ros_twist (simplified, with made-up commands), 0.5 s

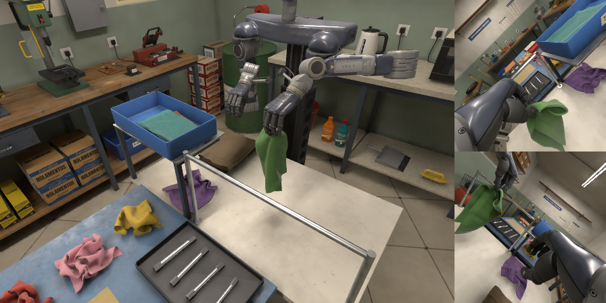R 385 20 294, 48 18 -86, 80 31 51, 35, tips 15 23 124, 21 72 125, 4 72 125, -13 73 121, -27 75 109. L 482 270 359, 17 -4 -98, -97 19 -17, 0, tips 14 -41 125, 21 -56 126, 5 -57 126, -12 -48 121, -28 -51 109. Base. Camera 1129 740 845, -55 -59 -58, -71 70 -5

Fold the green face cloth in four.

right_twist: {linear: {x: -0.005, y: 0.094, z: 0.085}, angular: {x: 0.19, y: -0.47, z: 0.05}}
right_gripper: {position: 0.037}
right_thumb: {thumb_x: 0.000, thumb_y: 0.000, thumb_z: 0.000}
right_index: {index_x: 0.000, index_y: 0.000, index_z: 0.000}
right_middle: {middle_x: 0.000, middle_y: 0.000, middle_z: 0.000}
right_ring: {ring_x: 0.000, ring_y: 0.000, ring_z: 0.000}
right_little: {little_x: 0.000, little_y: 0.000, little_z: 0.000}
left_twist: {linear: {x: -0.016, y: -0.079, z: 0.000}, angular: {x: 0.00, y: 0.00, z: 0.30}}
left_gripper: {position: 0.000}
left_thumb: {thumb_x: 0.000, thumb_y: 0.000, thumb_z: 0.000}
left_index: {index_x: 0.000, index_y: 0.000, index_z: 0.000}
left_middle: {middle_x: 0.000, middle_y: 0.000, middle_z: 0.000}
left_ring: {ring_x: 0.000, ring_y: 0.000, ring_z: 0.000}
left_little: {little_x: 0.000, little_y: 0.000, little_z: 0.000}
cmd_vel: {linear: {x: 0.000, y: 0.000}, angular: {z: 0.000}}
